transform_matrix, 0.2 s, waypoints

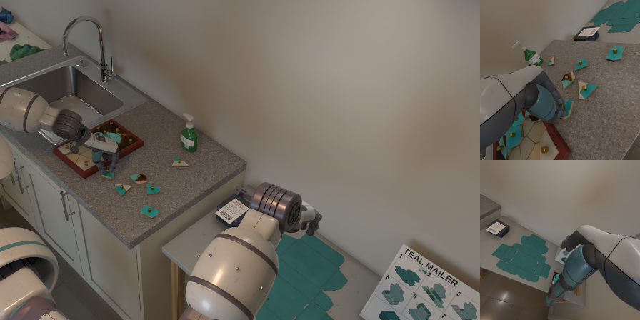R 606 -571 1355, 0 0 -100, 100 0 0, 119, tips 21 -14 152, 30 130 154, 6 130 155. L 614 283 967, 0 0 -100, -94 34 0, 0, tips 21 -44 154, 24 -72 156, 9 -54 86. Base. Camera -73 -968 2286, 57 49 -66, 71 -70 10
right matrix: 0.000 1.000 -0.002 0.606 1.000 0.000 0.000 -0.571 0.000 -0.002 -1.000 1.355; gripper: 0.119; thumb: 0.021 -0.014 0.152; index: 0.030 0.130 0.154; middle: 0.006 0.130 0.155
left matrix: -0.339 -0.941 -0.003 0.614 -0.941 0.339 -0.003 0.283 0.004 0.002 -1.000 0.967; gripper: 0.000; thumb: 0.021 -0.044 0.154; index: 0.024 -0.072 0.156; middle: 0.009 -0.054 0.086
base: 0.000 0.000 0.000

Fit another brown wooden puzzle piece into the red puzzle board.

left matrix: -0.519 -0.854 -0.004 0.619 -0.854 0.519 -0.003 0.295 0.004 0.002 -1.000 0.988; thumb: 0.021 -0.049 0.153; index: 0.025 -0.067 0.154
